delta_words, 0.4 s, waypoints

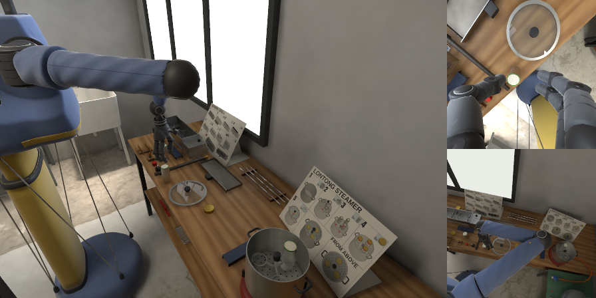R -310 707 1127, 3 100 0, -28 1 -96, 60, tips 0 -42 177, 15 41 178, -15 40 178. Base. Camera 916, -1 51 86, 100 1 0

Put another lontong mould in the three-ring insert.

R left 29 down 45 away 37 cw 1 tipleft 2 open 1t500500500i500500500m500500500 B500500500
